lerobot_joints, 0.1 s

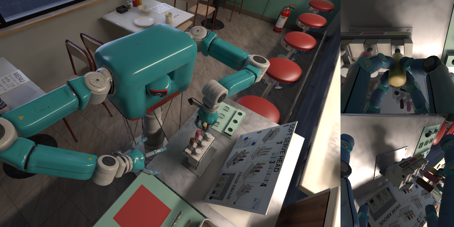R joints 67 97 -88 131 -34 35 121, 311 -232 1018, 1 79 -61, 41 55 73, 126, tips 0 -73 123, 72 0 123, 0 72 123, -72 0 123. L joints 85 28 -65 108 -91 97 -119, 360 28 1040, 2 0 -100, -83 56 -1, 14, tips 0 13 122, 13 0 122, 0 -14 122, -15 0 122. Torso joints 491. Base. Camera 578 -403 1699, -44 43 -79, 66 75 4
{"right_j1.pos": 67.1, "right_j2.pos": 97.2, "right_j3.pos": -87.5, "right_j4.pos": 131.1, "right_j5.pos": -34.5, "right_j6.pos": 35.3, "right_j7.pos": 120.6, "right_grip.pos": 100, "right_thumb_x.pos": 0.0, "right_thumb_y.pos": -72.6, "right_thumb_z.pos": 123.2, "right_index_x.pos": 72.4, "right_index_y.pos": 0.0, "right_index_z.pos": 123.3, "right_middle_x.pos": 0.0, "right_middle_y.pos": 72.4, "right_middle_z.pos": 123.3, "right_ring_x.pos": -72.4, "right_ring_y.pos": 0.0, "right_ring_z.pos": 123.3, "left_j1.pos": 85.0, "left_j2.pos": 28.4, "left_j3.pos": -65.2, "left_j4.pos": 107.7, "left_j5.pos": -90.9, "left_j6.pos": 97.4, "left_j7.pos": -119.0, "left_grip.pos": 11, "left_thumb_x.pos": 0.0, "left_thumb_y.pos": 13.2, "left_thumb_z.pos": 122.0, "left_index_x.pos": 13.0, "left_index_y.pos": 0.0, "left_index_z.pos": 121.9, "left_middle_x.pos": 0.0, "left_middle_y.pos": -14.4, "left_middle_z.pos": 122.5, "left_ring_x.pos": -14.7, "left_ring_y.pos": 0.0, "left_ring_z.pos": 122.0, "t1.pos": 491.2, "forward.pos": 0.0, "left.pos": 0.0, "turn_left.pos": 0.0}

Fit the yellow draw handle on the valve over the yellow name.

{"right_j1.pos": 72.5, "right_j2.pos": 94.2, "right_j3.pos": -94.5, "right_j4.pos": 133.7, "right_j5.pos": -34.1, "right_j6.pos": 31.7, "right_j7.pos": 122.8, "right_grip.pos": 100, "right_thumb_x.pos": 0.0, "right_thumb_y.pos": -72.5, "right_thumb_z.pos": 123.2, "right_index_x.pos": 72.3, "right_index_y.pos": 0.0, "right_index_z.pos": 123.3, "right_middle_x.pos": 0.0, "right_middle_y.pos": 72.3, "right_middle_z.pos": 123.3, "right_ring_x.pos": -72.3, "right_ring_y.pos": 0.0, "right_ring_z.pos": 123.3, "left_j1.pos": 84.9, "left_j2.pos": 28.4, "left_j3.pos": -65.3, "left_j4.pos": 107.7, "left_j5.pos": -91.0, "left_j6.pos": 97.4, "left_j7.pos": -119.0, "left_grip.pos": 0, "left_thumb_x.pos": 0.0, "left_thumb_y.pos": -6.6, "left_thumb_z.pos": 109.2, "left_index_x.pos": -13.3, "left_index_y.pos": 0.0, "left_index_z.pos": 103.9, "left_middle_x.pos": 0.0, "left_middle_y.pos": 13.9, "left_middle_z.pos": 103.1, "left_ring_x.pos": 12.8, "left_ring_y.pos": 0.0, "left_ring_z.pos": 102.6, "t1.pos": 491.7, "forward.pos": 0.1, "left.pos": 0.0, "turn_left.pos": 0.0}
